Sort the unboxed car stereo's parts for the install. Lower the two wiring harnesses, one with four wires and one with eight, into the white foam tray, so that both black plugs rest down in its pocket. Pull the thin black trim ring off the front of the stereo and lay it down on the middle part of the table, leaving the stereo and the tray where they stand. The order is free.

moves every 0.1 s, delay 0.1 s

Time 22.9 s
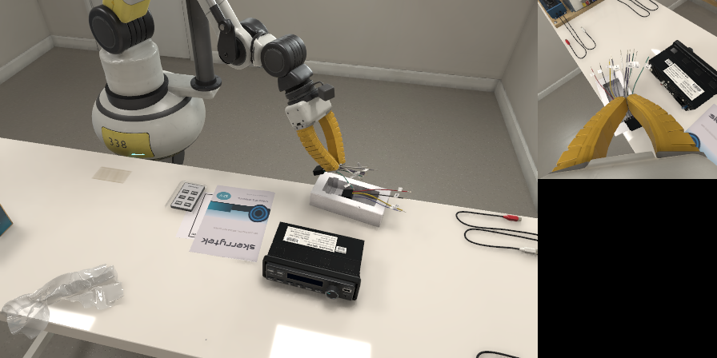C542 R540643418547579461436500423000e446519484

R517513503498494496500
R508508502
hold
hold
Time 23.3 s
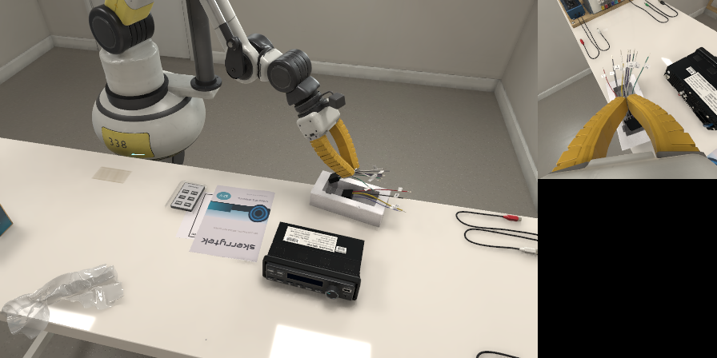C542 R546647419553576463443500418000e453524481

hold
hold
hold
hold
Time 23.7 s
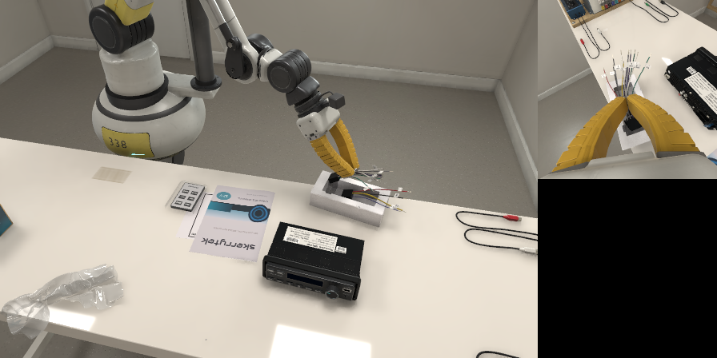C542 R546647419554576463443500418000e453524481

hold
hold
hold
R500506501
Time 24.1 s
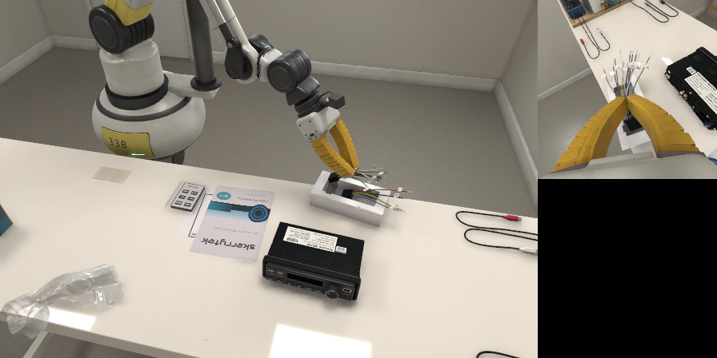C542 R546647419554576463443500418000e453524481

R499513501500501499500
R499516501
R499515500
R500513500500500501500
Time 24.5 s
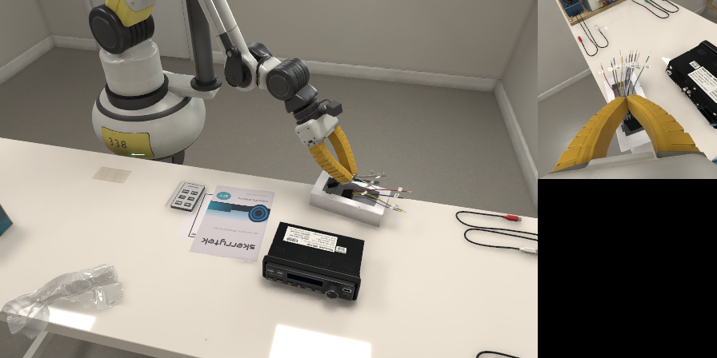C542 R546653419554575462442501418000e456527479

R500511500
R500506500
R500502500
hold
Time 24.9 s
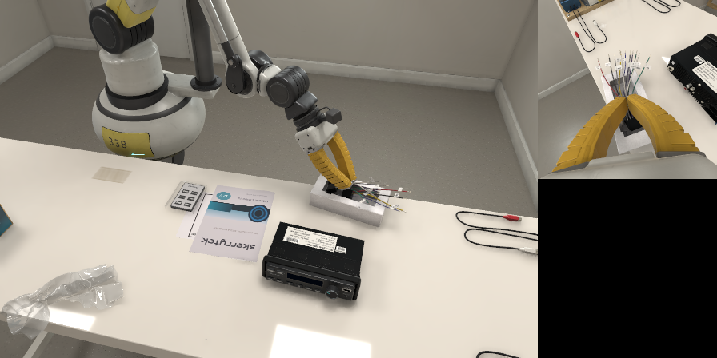C542 R546656419554575462442500418000e459529477

hold
hold
R500500500500500500540
R500500500500500500540
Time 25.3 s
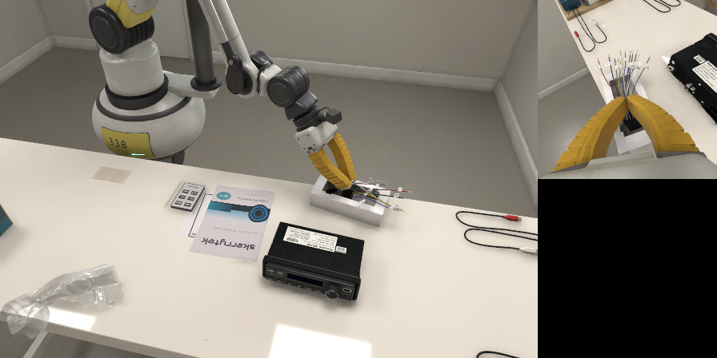C542 R546657419554576462442500418000e459530477

R500500500500500500540
R500500500500500500540
R500500500500500500540
R500500500500500500536
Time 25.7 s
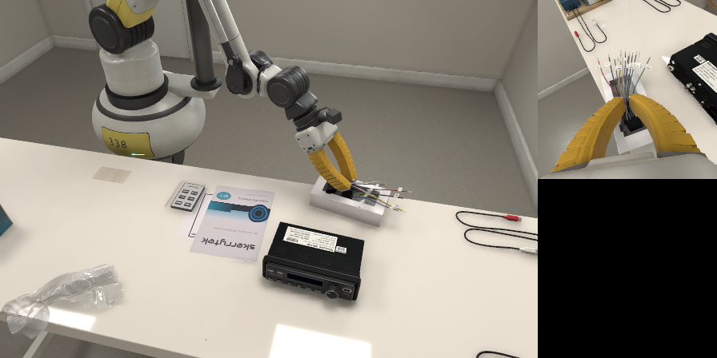C542 R546657419554576462442500418019e459530477

hold
hold
hold
hold
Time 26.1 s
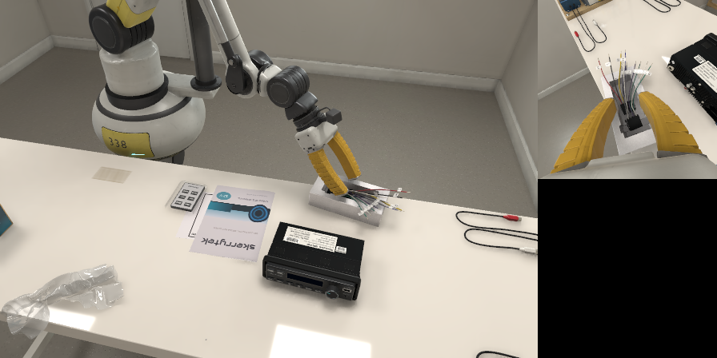C542 R546657419554576462442500418044e459530477

hold
hold
hold
hold
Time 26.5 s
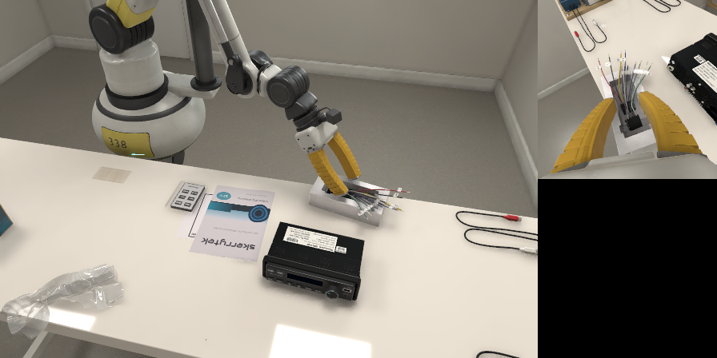C542 R546657419554576462442500418044e459530477

hold
R499488499500499500491
R498476496501499501500
R493466490504497503500
